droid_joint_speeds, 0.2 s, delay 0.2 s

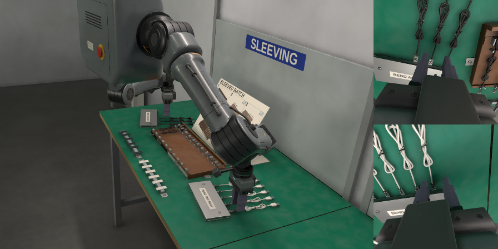R joints -6 60 -30 110 -65 -40 125, 259 -356 39, 0 0 -100, -30 -95 0, 30. L joints 9 3 30 85 -22 -95 -33, 439 432 58, -1 0 -100, -42 -91 0, 30. Torso joints 559. Base. Camera -497 -1113 809, 52 75 -41, 83 -55 4

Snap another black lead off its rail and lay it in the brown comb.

[0.02, -0.02, 0.00, -0.01, -0.01, -0.01, 0.00, 0.68, 0.11, 0.09, 0.03, -0.18, -0.03, 0.04, -0.08, 0.68, 0.000, 0.000, 0.000, 0.00]
